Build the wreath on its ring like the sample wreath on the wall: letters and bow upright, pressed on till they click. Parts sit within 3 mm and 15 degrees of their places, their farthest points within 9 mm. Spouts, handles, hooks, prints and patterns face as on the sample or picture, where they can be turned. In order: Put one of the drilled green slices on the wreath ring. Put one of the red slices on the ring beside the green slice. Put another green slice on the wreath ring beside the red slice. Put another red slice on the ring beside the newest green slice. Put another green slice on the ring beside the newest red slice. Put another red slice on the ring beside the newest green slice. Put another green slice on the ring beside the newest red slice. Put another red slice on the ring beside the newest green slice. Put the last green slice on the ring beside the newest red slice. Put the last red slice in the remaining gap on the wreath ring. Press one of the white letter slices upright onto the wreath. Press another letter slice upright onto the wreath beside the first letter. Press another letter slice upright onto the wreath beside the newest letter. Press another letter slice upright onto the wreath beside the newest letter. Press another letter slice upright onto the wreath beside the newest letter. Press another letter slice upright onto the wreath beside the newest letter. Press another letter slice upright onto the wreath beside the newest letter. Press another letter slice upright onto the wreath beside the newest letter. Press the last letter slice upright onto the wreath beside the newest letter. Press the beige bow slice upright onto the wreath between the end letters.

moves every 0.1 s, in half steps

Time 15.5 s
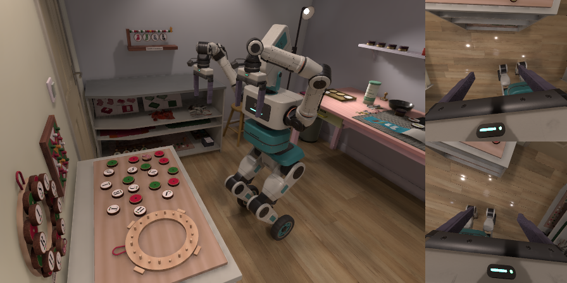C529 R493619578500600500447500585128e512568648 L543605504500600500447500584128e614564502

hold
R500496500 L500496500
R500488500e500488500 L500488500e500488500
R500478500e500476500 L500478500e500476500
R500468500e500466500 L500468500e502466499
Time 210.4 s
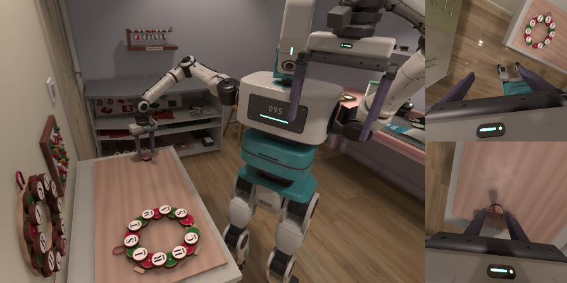C529 R422675519500600500419500441058e476571558 L559554362500600500419500558128e625514386

hold
hold
hold
R500518500
R500532500
R500528500
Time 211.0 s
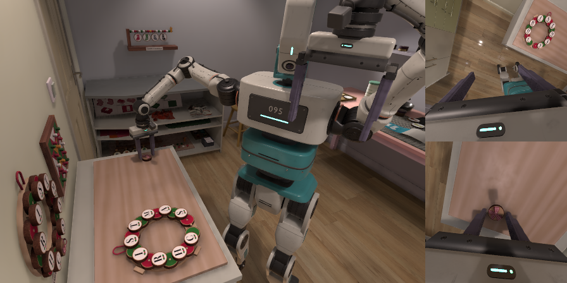C529 R422679520500600500419500441058e474572557 L559554362500600500419500558128e625514386

R500516500
hold
R499502498
R499500498500500500475
R500500500
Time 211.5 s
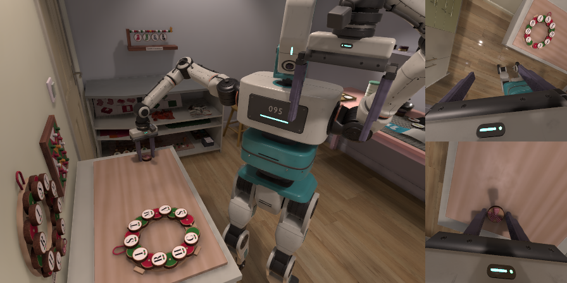C529 R422681519500600500419500441058e473572556 L559554362500600500419500558128e625514386

hold
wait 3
R500500500500500500490
R500500500500500500490
R500498500500500500490
R500482500
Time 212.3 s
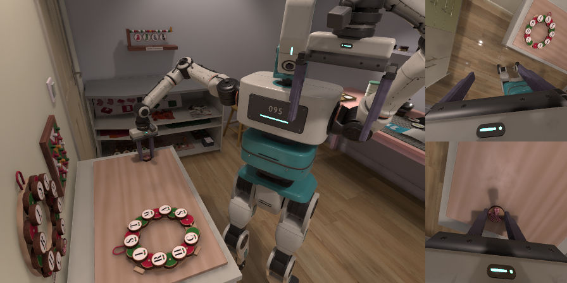C529 R422681519500600500419500441048e473572556 L559554362500600500419500558128e625514386

R501464497
R511448484499504498500
R518442468499510498500
R530454445500512500500
R541474429500512500500
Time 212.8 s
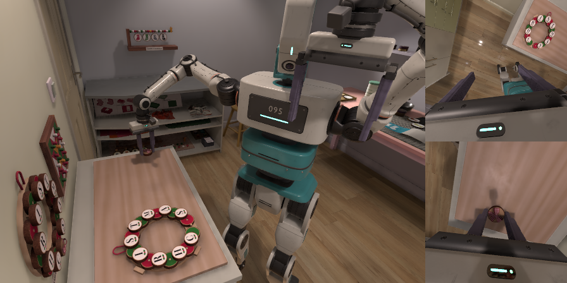C529 R426669512500600500416500446048e477569558 L559554362500600500419500558128e625514386

R547488418500514500500e485512491
R551496412499514498500
R551498407499514498500
R553500408499514498500
R552500409500514500500
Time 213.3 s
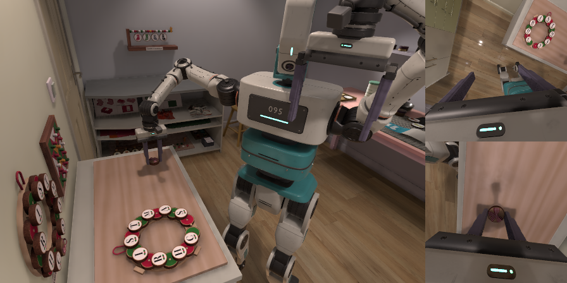C529 R440667489500600500410500457048e469573553 L559554362500600500419500558128e625514386

R552500409500514500500
R552500409499516498500
R552502409499516498500
R552502409500514500500
R553500408498514501500
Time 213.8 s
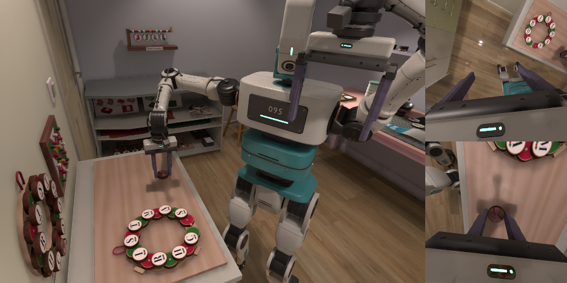C529 R454667464500600500405500470048e455582537 L559554362500600500419500558128e625514386

R552500409497514499500
R552500409499514498500e461532403
R552500409500514500500e467530396
R551498407500514500500e475528391
R552500409499514498500
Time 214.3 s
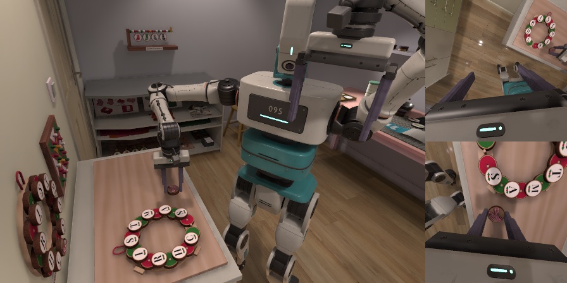C529 R468667439500600500401500483048e445592510 L559555362500600500419500558128e625514386

R552500409497516499500
R552502409498516501500
R551502412498514501500
R546504421498514501500
R540508432500514500500
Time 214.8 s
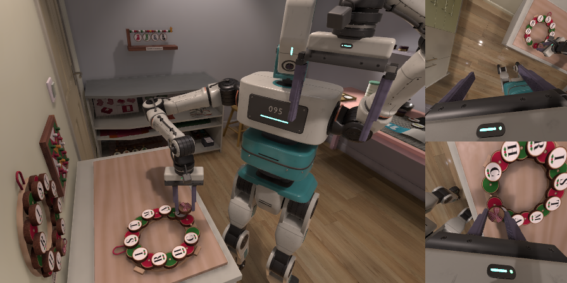C529 R482668415500600500400500497048e447599481 L559555362500600500419500558128e625514386

R529514448499510498500
R519516463497508499500
R511518480498506501500
R507518490
R503514497
